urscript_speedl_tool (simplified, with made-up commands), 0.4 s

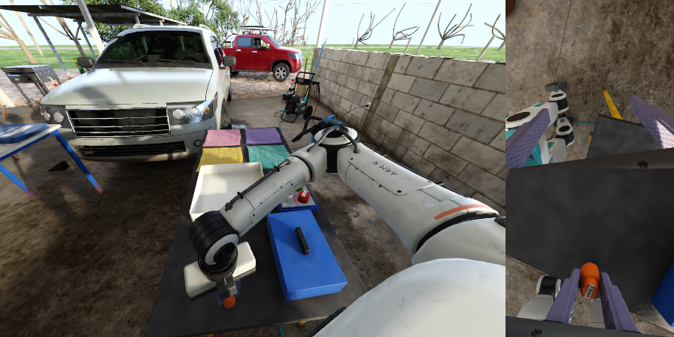R -62 501 145, 0 100 0, 92 0 40, 31. L -401 235 -21, 0 100 0, -48 0 88, 128. Base. Head -29 37. Camera 573, 0 61 80, 100 0 0

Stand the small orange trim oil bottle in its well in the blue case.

right: speedl(in_tool([0.011, 0.047, -0.162, 0.00, 0.00, 0.00]), a=5)
right: rq_move(204)
left: speedl(in_tool([0.000, 0.000, 0.000, 0.00, 0.00, 0.00]), a=5)
left: rq_move(0)
set_base([0.000, 0.000, 0.000])
set_head([0.00, 0.00])
